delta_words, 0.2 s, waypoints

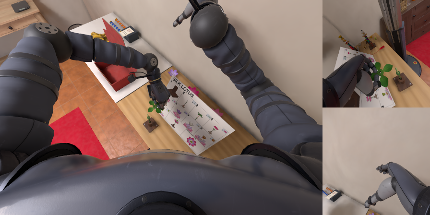R 87 225 458, -33 62 71, 64 -41 65, 96, tips 15 -12 123, 21 106 124, 4 106 125, -13 107 122, -28 104 102. L -20 570 266, -11 99 -12, -60 3 80, 0, tips 18 -36 106, 18 -56 108, 6 -43 67, -10 -41 59, -22 -40 54. Base. Head 0 66. Camera 805, 0 91 41, 100 0 0

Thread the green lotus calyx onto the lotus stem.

R away 1t500500500i500500500r500500500 L left 30 down 5 near 25 tipaway 0 open 1t500498499i500504498m500500500r499500501l500500500 B501500500 E505499
